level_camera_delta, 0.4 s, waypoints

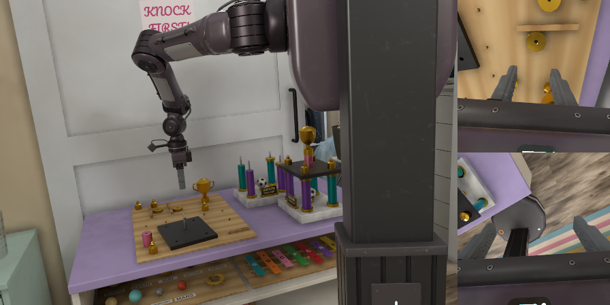R 493 124 1095, 0 100 0, 99 0 -12, 110. L -200 354 1227, 0 100 0, -18 0 98, 46. Base. Camera 459, -2 21 98, 100 9 0

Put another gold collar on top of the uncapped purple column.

R500500500500500500500 L473552497500494500500 B500500500
